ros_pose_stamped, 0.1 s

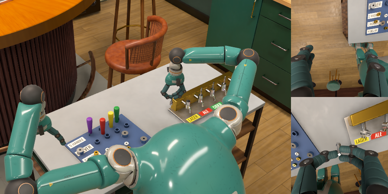R 466 -255 153, 0 0 -100, -16 -99 0, 0, tips 0 -11 130, 12 7 132, -12 6 130. L 276 421 307, -1 -1 -100, 0 -100 1, 126, tips 0 75 145, 12 -74 147, -12 -74 147. Base. Camera -745 634 1335, 67 -41 -62, -50 -87 4
right_pose: {position: {x: 0.4659, y: -0.2548, z: 0.1534}, orientation: {x: -0.997, y: 0.080, z: -0.001, w: 0.001}}
right_gripper: {position: 0.0002}
right_thumb: {thumb_x: 0.0000, thumb_y: -0.0108, thumb_z: 0.1296}
right_index: {index_x: 0.0115, index_y: 0.0075, index_z: 0.1316}
right_middle: {middle_x: -0.0115, middle_y: 0.0056, middle_z: 0.1300}
left_pose: {position: {x: 0.2763, y: 0.4211, z: 0.3070}, orientation: {x: 1.000, y: 0.001, z: -0.003, w: 0.004}}
left_gripper: {position: 0.1261}
left_thumb: {thumb_x: 0.0000, thumb_y: 0.0751, thumb_z: 0.1454}
left_index: {index_x: 0.0115, index_y: -0.0741, index_z: 0.1465}
left_middle: {middle_x: -0.0115, middle_y: -0.0741, middle_z: 0.1465}
base: {forward: 0.0000, left: 0.0000, turn_left: 0.000}

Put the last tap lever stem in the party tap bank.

right_pose: {position: {x: 0.4631, y: -0.3044, z: 0.1621}, orientation: {x: -0.997, y: 0.080, z: -0.001, w: -0.001}}
right_gripper: {position: 0.0000}
right_thumb: {thumb_x: 0.0000, thumb_y: -0.0085, thumb_z: 0.1284}
right_index: {index_x: 0.0115, index_y: 0.0036, index_z: 0.1298}
right_middle: {middle_x: -0.0115, middle_y: 0.0060, middle_z: 0.1300}
left_pose: {position: {x: 0.2762, y: 0.4212, z: 0.3073}, orientation: {x: 1.000, y: 0.001, z: -0.003, w: 0.004}}
base: {forward: -0.0001, left: 0.0000, turn_left: 0.000}
